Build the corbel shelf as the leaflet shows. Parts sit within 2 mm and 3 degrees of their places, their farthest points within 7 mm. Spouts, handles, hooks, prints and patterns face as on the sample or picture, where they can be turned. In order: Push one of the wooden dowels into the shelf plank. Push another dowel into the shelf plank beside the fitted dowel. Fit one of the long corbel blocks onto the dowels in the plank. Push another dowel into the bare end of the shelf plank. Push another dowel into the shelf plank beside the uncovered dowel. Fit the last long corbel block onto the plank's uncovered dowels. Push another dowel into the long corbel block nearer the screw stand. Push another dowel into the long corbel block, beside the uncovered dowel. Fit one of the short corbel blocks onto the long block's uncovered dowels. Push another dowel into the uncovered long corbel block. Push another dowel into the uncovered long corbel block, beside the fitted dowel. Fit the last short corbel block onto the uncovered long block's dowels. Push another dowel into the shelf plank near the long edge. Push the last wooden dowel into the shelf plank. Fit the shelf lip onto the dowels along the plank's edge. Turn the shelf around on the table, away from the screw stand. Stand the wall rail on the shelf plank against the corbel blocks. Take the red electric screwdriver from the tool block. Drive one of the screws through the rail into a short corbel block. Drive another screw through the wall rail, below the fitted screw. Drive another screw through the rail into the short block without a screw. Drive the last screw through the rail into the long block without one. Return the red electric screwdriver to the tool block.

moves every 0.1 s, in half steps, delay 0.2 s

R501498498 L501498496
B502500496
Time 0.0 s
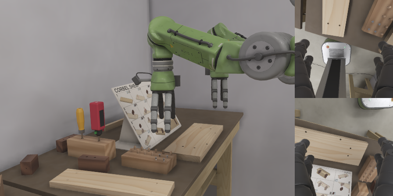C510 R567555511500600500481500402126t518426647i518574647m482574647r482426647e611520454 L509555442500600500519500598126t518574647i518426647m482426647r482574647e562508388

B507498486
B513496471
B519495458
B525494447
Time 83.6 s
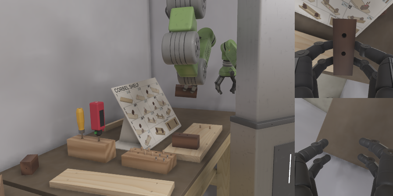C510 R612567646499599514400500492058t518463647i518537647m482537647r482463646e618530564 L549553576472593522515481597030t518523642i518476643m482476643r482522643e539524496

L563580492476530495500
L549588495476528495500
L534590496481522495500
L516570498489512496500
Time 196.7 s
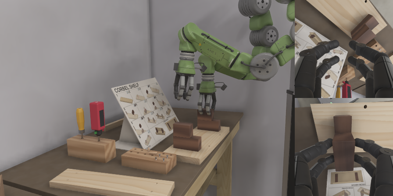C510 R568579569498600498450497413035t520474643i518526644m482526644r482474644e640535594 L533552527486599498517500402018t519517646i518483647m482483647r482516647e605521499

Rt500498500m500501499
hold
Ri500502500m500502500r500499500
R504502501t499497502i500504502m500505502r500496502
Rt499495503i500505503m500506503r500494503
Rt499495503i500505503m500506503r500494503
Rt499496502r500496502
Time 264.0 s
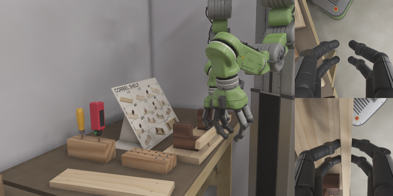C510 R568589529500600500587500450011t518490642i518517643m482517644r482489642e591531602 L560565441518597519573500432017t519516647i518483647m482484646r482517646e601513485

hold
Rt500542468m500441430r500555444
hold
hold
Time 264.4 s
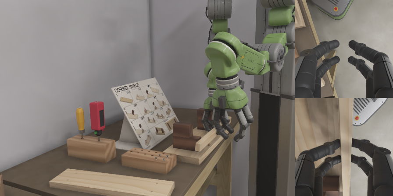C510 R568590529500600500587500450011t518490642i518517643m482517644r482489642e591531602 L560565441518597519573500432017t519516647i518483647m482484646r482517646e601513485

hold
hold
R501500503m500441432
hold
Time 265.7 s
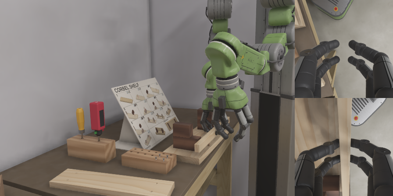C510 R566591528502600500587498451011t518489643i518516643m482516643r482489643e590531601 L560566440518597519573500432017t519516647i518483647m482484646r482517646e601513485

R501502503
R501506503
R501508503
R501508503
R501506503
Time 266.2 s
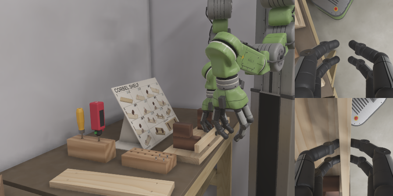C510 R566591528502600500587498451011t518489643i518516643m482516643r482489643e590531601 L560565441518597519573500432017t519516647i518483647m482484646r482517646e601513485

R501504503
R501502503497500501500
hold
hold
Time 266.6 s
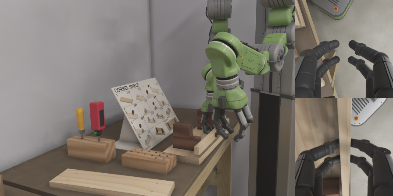C510 R566593528502600500587498451011t518489643i518516643m482516643r482489643e590532601 L560566440518597519573500432017t519516647i518483647m482484646r482517646e601513485

hold
R502502501
R502506501
R502510501
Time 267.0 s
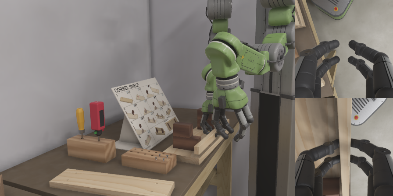C510 R566593528501600499587498451011t518489643i518516643m482516643r482489643e591532602 L560565441518597519573500432017t519516647i518483647m482484646r482517646e601513485

R502514501500500500500
R502520501
R502522501
R502520501
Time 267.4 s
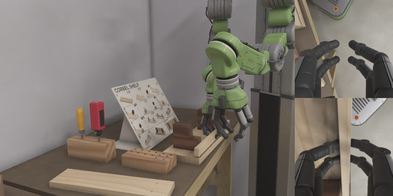C510 R566595528501600499587499451011t518489643i518516642m482516643r482489643e590532601 L560565441518597519573500432017t519516647i518483647m482484646r482517646e601513485

R501520503t500544461i500441439m500441438r500556437
hold
hold
hold
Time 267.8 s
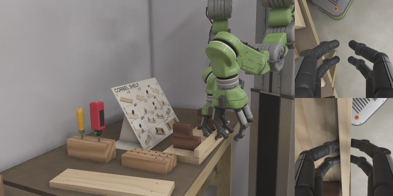C510 R566596528501600499587499451011t519489642i518516642m482516642r482489643e590532601 L560565441518597519573500432017t519516647i518483647m482484646r482517646e601513485

hold
R501508503t500526485i500460477m500460477r500538476
R501498503t500500501i500499500m500499500r500501500
R501498503t500499500i500500501m500500501r500500501
R501498503i500500499m500500499
R501484503r500502499
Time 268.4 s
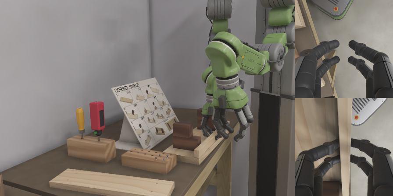C510 R566596528501600499587498451013t519488643i518517643m482516644r482488644e591532602 L560565441518597519573500432017t519516647i518483647m482484646r482517646e601513485

R501468503
R501460503i500497499m500497499
R501462503t500501501i500492499m500491499r500509498
R504478506t500521490i500464481m500464481r500536478
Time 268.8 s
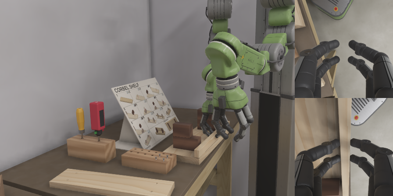C510 R566593528501600499587498451016t519486643i518519643m482519644r482486644e591532602 L560565440518597519573500432017t519516647i518483647m482484646r482517646e601513485

R506492511t500538472i500448454m500448453r500551450
R512498519t500493505i500510506m500509505r500491506
R518500526t500493506i500509508m500506506r500493507
R521500529
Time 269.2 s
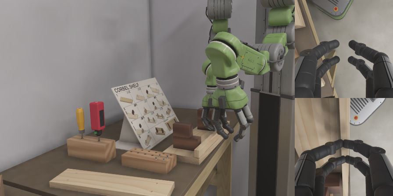C510 R567587529501600499587498451000t519494641i518503638m482507641r482498640e591531603 L560565440518597519573500432017t519516647i518483647m482484646r482517646e601513485

R520500531502500501500t500500502i500503504m500501503r500499503
R519500533t500504501i500498501m500497501r500503501
R519500533t500505500i500496500m500495500r500505500
R520500531t500505500i500495500m500495500
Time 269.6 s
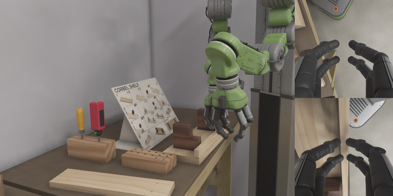C510 R570587535501600499587499451009t519487646i518512646m482513646r482491647e593530609 L560565441518597519573500432017t519516647i518483647m482484646r482517646e601513485

R520500531499500502500t500505500i500495500m500494500r500502500
R520500531i500495500
R519500529t500523486i500468479m500466478r500533477
R514500520502502501500t500532478i500457466m500456465r500543465
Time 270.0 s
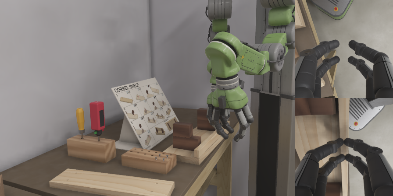C510 R574587541500600499587500451000t519493647i518508647m482509647r482495647e594529616 L560565441518597519573500432017t519516647i518483647m482484646r482517646e601513485

R510502514t500524485i500467478m500467477r500533477
R504510506t500518489i500473483m500472483r500528482
R501518503t500511493i500482490m500482490r500518489
R501520503t500504497i500492496m500492495r500508495
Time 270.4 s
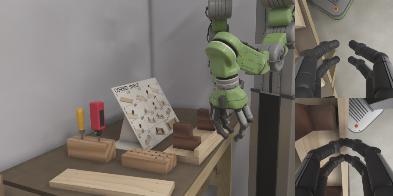C510 R577588546500600500587500450000t519496646i518505646m482505646r482496646e594528621 L560565441518597519573500432017t519516647i518483647m482484646r482517646e601513485

R502520501t500500499i500498499m500498498r500503498
R501526503t500511494i500484491m500484491r500517491
R501530503t499531477i500459465m500458465r500542464
R501530503t499540465i500450445m500449445r500553442
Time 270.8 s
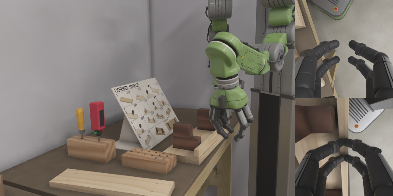C510 R577590546500600500587500450000t519495646i518505646m482506646r482495646e594528621 L560565441518597519573500432017t519516647i518483647m482484646r482517646e601513485

Rt500537471i500452454m500451453r500550451
R499528504m500451454
Rt500494503i500503503m500505503r500497503
R498524506t500490503i500509503m500508503r500490503
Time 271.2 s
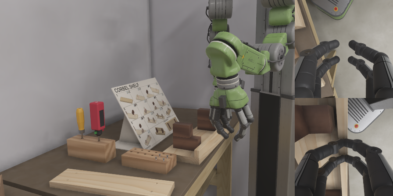C510 R578591546500600500587500450000t518496643i518505644m482506644r482497644e594529621 L560565441518597519573500432017t519516647i518483647m482484646r482517646e601513485

R498506506t500489503i500510503m500509503r500489503
R499490504t500498502i500501502m500501502r500499502
R496486494m500499502
R488490481i500496501r500504501
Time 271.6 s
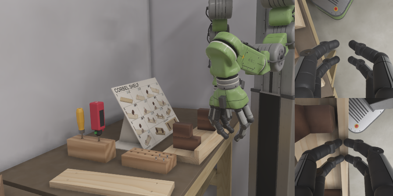C510 R577590546499600500587500450001t519490645i518507645m482508645r482493645e594529621 L560565441518597519573500432017t519516647i518483647m482484646r482517646e601513485

R478496462t500504500i500495500m500495500r500504500
R470496444t500504501m500495500
R464496433
R461496429t500521488i500469480m500469480r500532480
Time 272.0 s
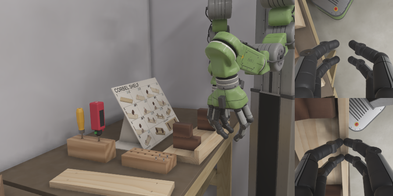C510 R573589540500600500587500450000t519492646i518507647m482508647r482494647e594529616 L560565441518597519573500432017t519516647i518483647m482484646r482517646e601513485

R459496429t500527482i500461472m500461472r500539472
R459496429t500519489i500472483m500472483r500528483
R462496432t500516490i500474484m500474484r500526484
R467496440t500508495i500483491m500484491r500516491
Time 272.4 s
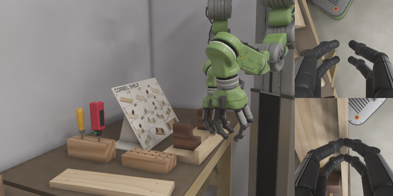C510 R565588524500600501587500450000t519496646i518505647m482505646r482495647e590531599 L560565440518597519573500432017t519516647i518483647m482484646r482517646e601513485

R476496457t500501498i500494497m500494497r500506497
R485498473t500500499i500497499m500496498r500503498
R494508489i500497499m500496498
R500518500i500497498
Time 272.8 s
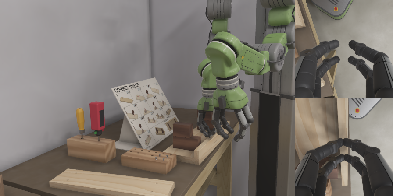C510 R558588512500600501587500450000t519493646i518505646m482506647r482495647e585530585 L560565440518597519573500432017t519516647i518483647m482484646r482517646e601513485

R502522505m500496497r500504497
R501520503
R501524503t500502499
R500530504t500505498i500492497m500492497r500510497
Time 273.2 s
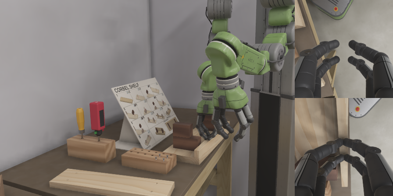C510 R557590511499600500587500450000t519492646i518505646m482506646r482494646e584531584 L560565441518597519573500432017t519516647i518483647m482484646r482517646e601513485

R500530504i500491497
Rt500506498m500491497r500511497
Rt500506499
Ri500490497r500511497
R500526504i500491498m500492498r500510498
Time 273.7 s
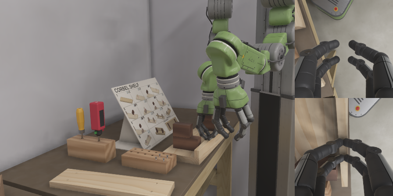C510 R557590511499600500586500450000t519493645i518505645m482506645r482494645e584531583 L560565441518597519573500432017t519516647i518483647m482484646r482517646e601513485

R502508505t500489505i500508504m500508504r500493504
R502486505t500457507i500543507m500542507r500458507
R500468504t500438502i500567501m500565501r500434501
R501454503t500446496i500562497m500560497r500437496
R503446503t500469493i500537493r500462493
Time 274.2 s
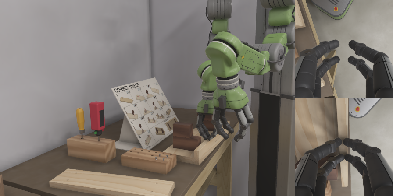C510 R558589511500600500587500450016t519481650i518513650m482514650r482487650e584531583 L560566440518597519573500432017t519516647i518483647m482484646r482517646e601513485

R503446503r500485495
R503456503
R501470503
R500484500
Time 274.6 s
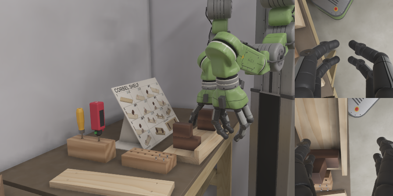C510 R557580511500600500587500450126t519428647i518572648m482572648r482428647e584528583 L560565440518597519573500432017t519516647i518483647m482484646r482517646e601513485

hold
hold
hold
hold
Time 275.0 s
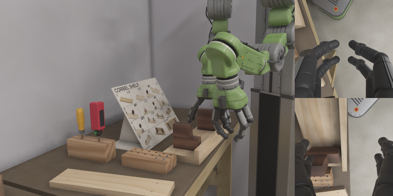C510 R557574511500600500587500450126t519426646i518574647m482574647r482426646e584527582 L560566440518596519573500432017t519516647i518483647m482484646r482517646e601513485

hold
hold
L500498504
hold
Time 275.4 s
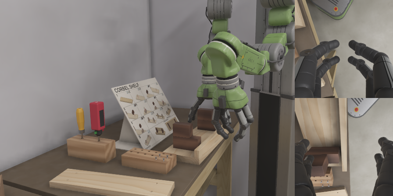C510 R558574511500600500587500450126t519426646i518574647m482574647r482426646e584527582 L560565441518597519573500432017t519516647i518483647m482484646r482517646e601513485

hold
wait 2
B500502498
B500503496
B500505494
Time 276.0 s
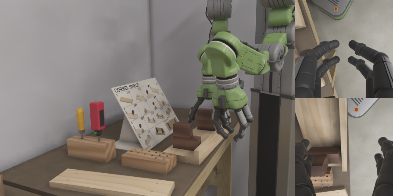C510 R557574511500600500587500450126t519426646i518574647m482574647r482426646e584527582 L560565441518597519573500432017t519516647i518483647m482484646r482517646e601513485

B499507493
B499508492
B500509490
B500509489
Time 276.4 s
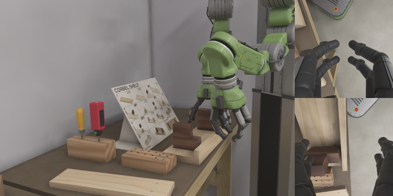C510 R557575510500600500586500448126t519426646i518574647m482574647r482426646e585527581 L558565440518597519572500430017t519516647i518483647m482484646r482517646e601513483

B499510489
B499510489
B500510489
B500509489
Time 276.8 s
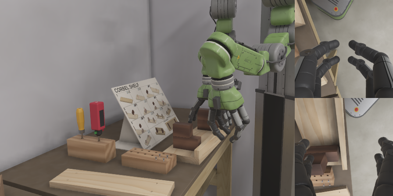C510 R557575508500600500584500446126t519426646i518574647m482574647r482426646e587527578 L556565438519597518569500428017t519516647i518483647m482484646r482517646e600513480

B499509490
B499508491
B500507493
B500505494
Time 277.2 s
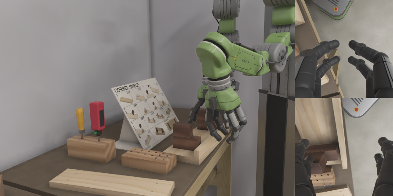C510 R557575507500600500582500443126t519426646i518574647m482574647r482426646e589527576 L554565436520596517567500426017t519516647i518483647m482484646r482517646e599513477

B500504496
hold
B500501499
hold
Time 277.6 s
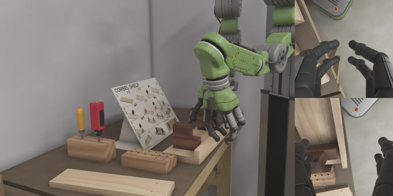C510 R557574506500600500581500442126t519426646i518574647m482574647r482426646e590527574 L553565435520597517566500425017t519516647i518483647m482484646r482517646e598513475

hold
B500501499
B500501498
B500502498
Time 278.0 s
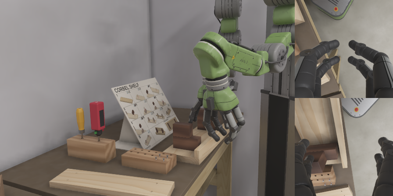C510 R557574506500600500581500442126t519426646i518574647m482574647r482426646e590527574 L552565435520597517566500425017t519516647i518483647m482484646r482517646e598513475

B500502498
B500503497
B500503496
B500503496
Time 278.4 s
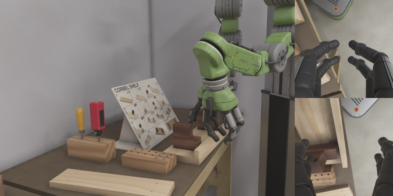C510 R557575505500600500581500441126t519426646i518574647m482574647r482426646e591527573 L552565435520597517565500424017t519516647i518483647m482484646r482517646e598513475

B499503497
B499504496
B500504495
B500504495
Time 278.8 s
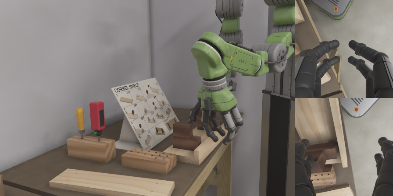C510 R557575505500600500580500440126t519426646i518574647m482574647r482426646e591527572 L551565435520597517564500424017t519516647i518483647m482484646r482517646e597513474

B500504495
B500505495
B500505495
B499505495
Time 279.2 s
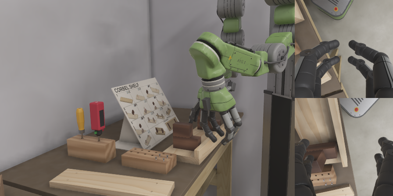C510 R557575504500600500579500439126t519426646i518574647m482574647r482426646e592527571 L550565434520597516563500423017t519516647i518483647m482484646r482517646e597513472

B499505494
B500505494
Rr500501501 B500506494
B500506494
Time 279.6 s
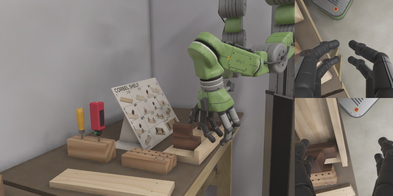C510 R557574503500600500578500437126t519426646i518574647m482574647r482425646e593527570 L549565433521597516562500421017t519516647i518483647m482484646r482517646e596513471

B500505494
Rr500502501 B500505494
Rr500503501 B499506494
B499506494
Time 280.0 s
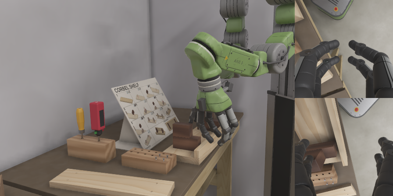C510 R557574502500600501577501436126t519426646i518574647m482574647r482424646e594527568 L547565432521597516561500421017t519516647i518483647m482484646r482517646e595513469

B500505494
Rr500504501 B500505494
B500505494
B500505494
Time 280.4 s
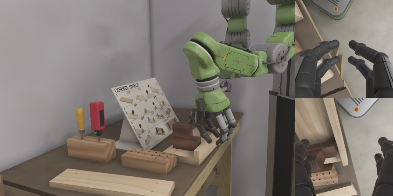C510 R557574501500600501575501434126t519426646i518574647m482574647r482425646e595527566 L546565431521597515559500419017t519516647i518483647m482484646r482517646e594513467

Rr500504502 B500505495
B499505495
B499505495
B500504495
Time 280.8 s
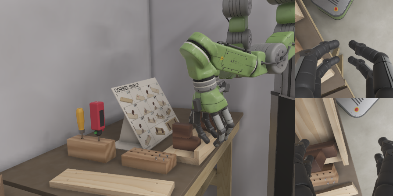C510 R556574501500600500574501433126t519426646i518574647m482574647r482425646e596527565 L544565431522597515558500418017t519516647i518483647m482484646r482517646e593513466

B500504495
Rr500505502 B500504496
B500503496
B500503497
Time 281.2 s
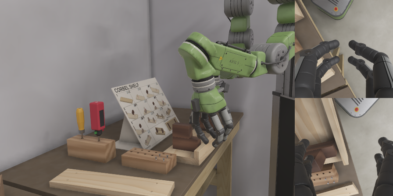C510 R556574500499600501573501432126t519426646i518574647m482574647r482425646e597527563 L543565430522597515557500418017t519516647i518483647m482484646r482517646e593513464

B500503497
Rr500504501 B500503497
B500502497
hold
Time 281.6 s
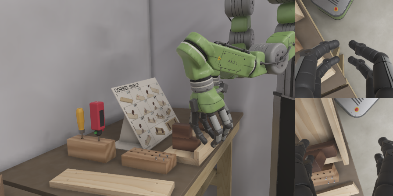C510 R556574499499600501573501431126t519426646i518574647m482574647r482426647e598527562 L542565430522597514556500417017t519516647i518483647m482484646r482517646e592513463

B500501498
hold
B500501499
Rr500502501
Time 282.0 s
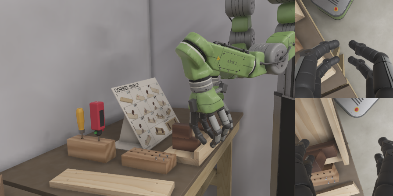C510 R556574499500600500572501431126t519426646i518574647m482574647r482427647e598527562 L542565430522597514555500417017t519516647i518483647m482484646r482517646e592513463

B500501499
Rr500502501 B500502498
Rr500502501 B499503497
Rr500501501 B499504496
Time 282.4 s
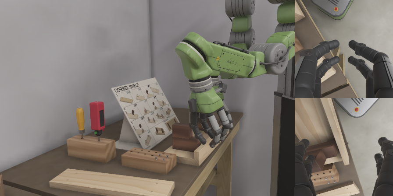C510 R556574499500600500572501431126t519426646i518574647m482574647r482427647e598527561 L541565430522597514555500416017t519516647i518483647m482484646r482517646e592513463

B500505494
Rr500502501 B500507492
B500508491
B499509491
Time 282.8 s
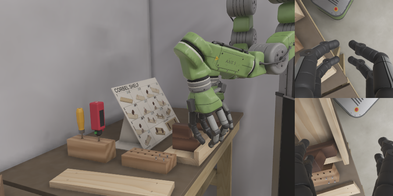C510 R556574498500600500571501430126t519426646i518574647m482574647r482426647e599527560 L540565429522597514554500416017t519516647i518483647m482484646r482517646e591513462

B499509490
B499510489
B500510488
Rr500504501 B500510488
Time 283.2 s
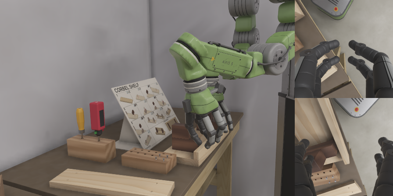C510 R555574496500600501569501427126t519426646i518574647m482574647r482425647e600527557 L538565428523597513551500414017t519516647i518483647m482484646r482517646e590513459

B500510488
B499510489
Rr500504501 B499510490
B500509490
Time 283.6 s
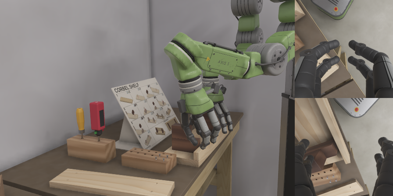C510 R555574495500600501566501425126t519426646i518574647m482574647r482426646e602527554 L535565427523597512548500412017t519516647i518483647m482484646r482517646e588513456

B500508491
B499507492
B499506493
B500505495
